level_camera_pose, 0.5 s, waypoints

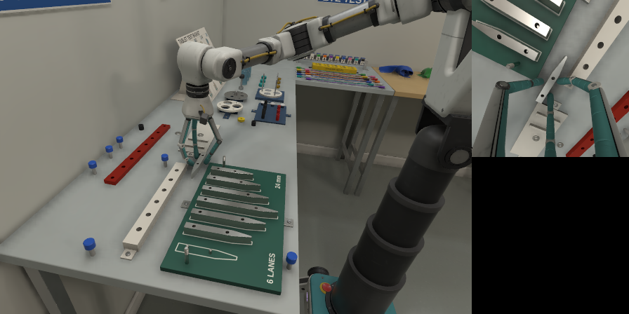R -84 453 686, 0 100 0, -98 0 21, 33, tips 0 -23 200, 20 11 199, -20 11 199. Base. Camera 473, 4 54 84, 100 -7 0
R479613421500600500402500521033t500500500i500500500m500500500 B500500500

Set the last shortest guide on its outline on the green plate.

R479613422500600500402500521010t500518500i497499500m502498500
